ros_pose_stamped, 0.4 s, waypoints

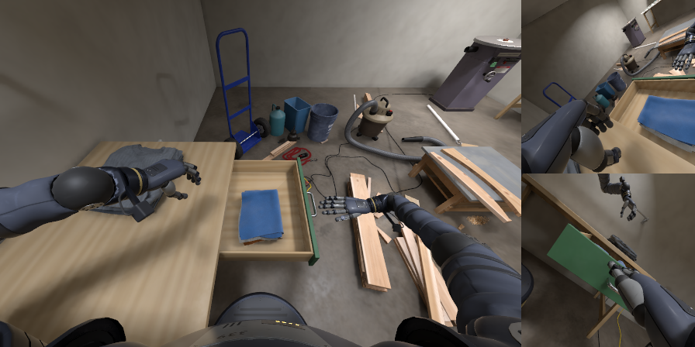R 477 -324 701, 2 50 -86, 3 86 50, 28, tips 55 104 75, 27 141 100, 4 153 102, -18 145 98, -40 123 85. L 422 201 993, 21 -14 -97, -82 51 -25, 34, tips 15 -23 125, 21 -72 125, 4 -72 125, -12 -72 122, -27 -74 109. Base. Head 0 49. Camera 129 0 1391, 66 0 -75, 0 -100 0
right_pose: {position: {x: 0.4766, y: -0.3243, z: 0.7007}, orientation: {x: 0.016, y: 0.965, z: 0.261, w: 0.004}}
right_gripper: {position: 0.0281}
right_thumb: {thumb_x: 0.0550, thumb_y: 0.1038, thumb_z: 0.0746}
right_index: {index_x: 0.0265, index_y: 0.1410, index_z: 0.1001}
right_middle: {middle_x: 0.0039, middle_y: 0.1528, middle_z: 0.1019}
right_ring: {ring_x: -0.0178, ring_y: 0.1445, ring_z: 0.0979}
right_little: {little_x: -0.0401, little_y: 0.1226, little_z: 0.0850}
left_pose: {position: {x: 0.4222, y: 0.2007, z: 0.9927}, orientation: {x: -0.480, y: 0.868, z: -0.113, w: 0.062}}
left_gripper: {position: 0.0341}
left_thumb: {thumb_x: 0.0151, thumb_y: -0.0226, thumb_z: 0.1247}
left_index: {index_x: 0.0210, index_y: -0.0715, index_z: 0.1255}
left_middle: {middle_x: 0.0041, middle_y: -0.0718, middle_z: 0.1251}
left_ring: {ring_x: -0.0122, ring_y: -0.0716, ring_z: 0.1217}
left_little: {little_x: -0.0271, little_y: -0.0741, little_z: 0.1092}
base: {forward: 0.0000, left: 0.0000, turn_left: 0.000}
head: {pan: -0.001, tilt: 0.852}

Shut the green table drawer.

right_pose: {position: {x: 0.4774, y: -0.3015, z: 0.6778}, orientation: {x: 0.016, y: 0.966, z: 0.258, w: 0.003}}
right_gripper: {position: 0.0283}
right_thumb: {thumb_x: 0.0551, thumb_y: 0.1038, thumb_z: 0.0746}
right_index: {index_x: 0.0268, index_y: 0.1436, index_z: 0.0963}
right_middle: {middle_x: 0.0039, middle_y: 0.1530, middle_z: 0.1018}
right_ring: {ring_x: -0.0179, ring_y: 0.1452, ring_z: 0.0972}
right_little: {little_x: -0.0402, little_y: 0.1227, little_z: 0.0849}
left_pose: {position: {x: 0.4221, y: 0.2005, z: 0.9926}, orientation: {x: -0.480, y: 0.868, z: -0.113, w: 0.061}}
left_gripper: {position: 0.0345}
left_thumb: {thumb_x: 0.0153, thumb_y: -0.0226, thumb_z: 0.1248}
left_index: {index_x: 0.0205, index_y: -0.0711, index_z: 0.1257}
left_middle: {middle_x: 0.0041, middle_y: -0.0719, middle_z: 0.1251}
left_ring: {ring_x: -0.0121, ring_y: -0.0717, ring_z: 0.1217}
left_little: {little_x: -0.0270, little_y: -0.0742, little_z: 0.1091}
